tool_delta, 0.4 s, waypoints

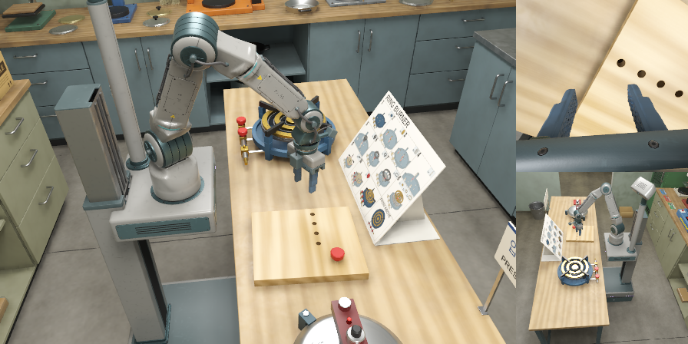R 99 791 981, 0 100 1, 58 1 -82, 54. Base. Camera 922, -3 60 80, 100 5 0

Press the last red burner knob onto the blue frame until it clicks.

R459651530499500500500 B500500500
